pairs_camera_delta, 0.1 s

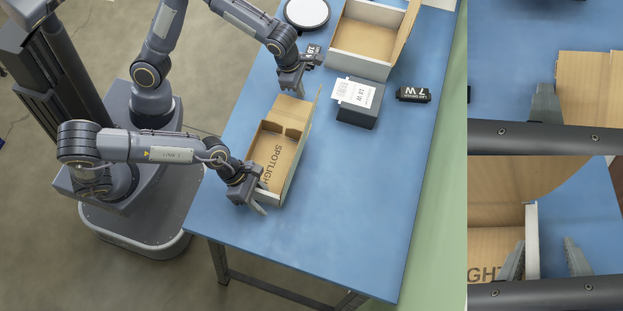R 85 130 1246, 60 61 51, -35 78 -52, 47. L 205 -193 1412, 35 53 77, -37 83 -41, 0. Base. Camera 1197, -3 -45 -89

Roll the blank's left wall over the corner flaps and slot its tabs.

R: position x=+0 y=+6 z=+9 rotation rx=-1.9 ry=+1.6 rz=-0.3 | L: position x=-2 y=+8 z=+5 rotation rx=+0.0 ry=-0.1 rz=+0.1 grip=+1 | base forward=+0 left=+0 turn_left=+0.0
